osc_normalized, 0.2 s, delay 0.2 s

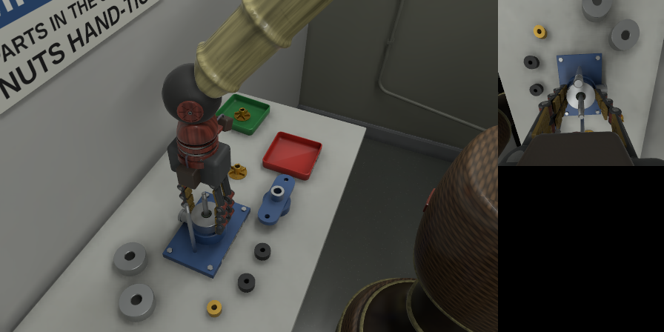R 544 380 70, 1 1 -100, 98 18 1, 59. Camera 229 692 670, 39 -56 -73, -82 -57 0

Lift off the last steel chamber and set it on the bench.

[0.003, 0.002, 0.078, 0.000, 0.000, 0.000, 0.19]
